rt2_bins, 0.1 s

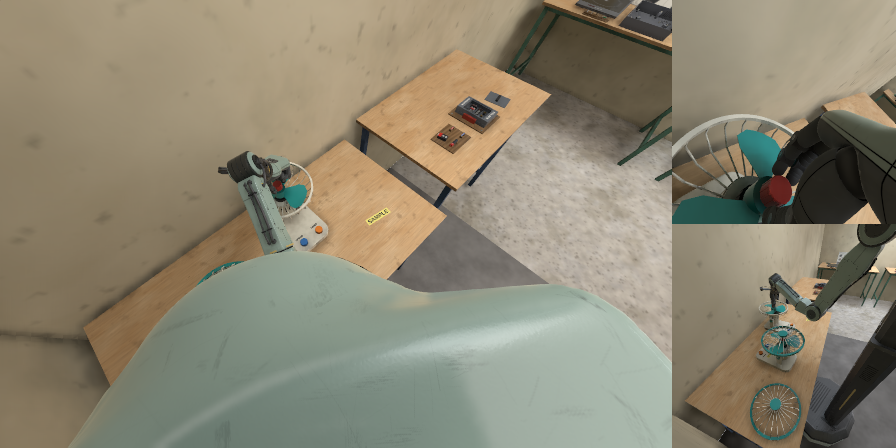R 674 -54 234, -1 0 -100, 74 -67 0, 35, tips 19 28 149, 31 82 150, 8 82 150, -13 52 68. Base. Camera 88 -26 975, 42 -19 -89, -40 -92 0

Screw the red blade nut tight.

0 128 128 128 129 129 155 180 128 128 128 128 128 128 128 128 128 128 128 129 128 128 128
